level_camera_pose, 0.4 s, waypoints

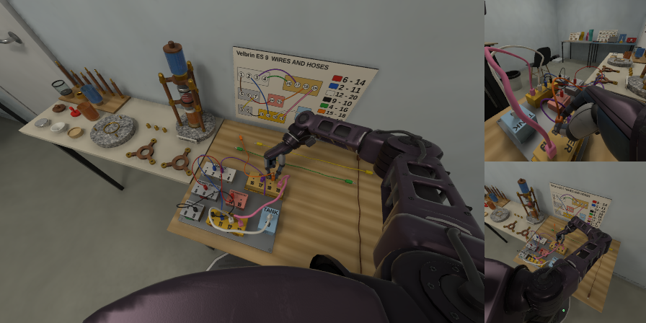R 102 533 285, -4 75 -66, -100 0 6, 2, tips 13 28 104, 14 47 106, 5 38 53, -9 36 47, -18 35 42. Base. Head -5 57. Camera 646, 0 84 54, 100 0 0
R525633321496575434400500506002t500500500i500500500m500500500r500500500l500500500 B500500500 E500500

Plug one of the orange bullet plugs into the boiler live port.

R525637322497575434400500505001t501515495i503484494 E499500
